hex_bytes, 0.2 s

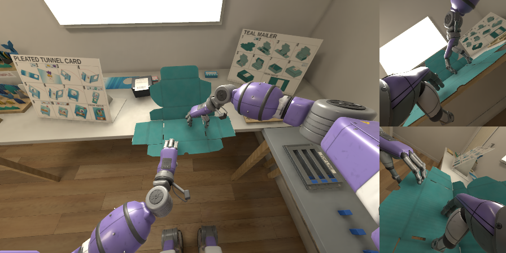R 42 510 388, 5 100 -1, -98 5 21, 64, tips 15 6 124, 21 85 126, 4 87 125, -12 87 122. L -67 529 247, 3 79 61, -3 61 -79, 65, tips 15 -7 124, 21 -87 125, 4 -87 125, -12 -88 122. Base. Camera 1329, 0 80 60, 100 0 0

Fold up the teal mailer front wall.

80080080080080080042A80080080080080F7F48008008008008008007EE7A7828800800800527800800800800800800800800800800800800800800800
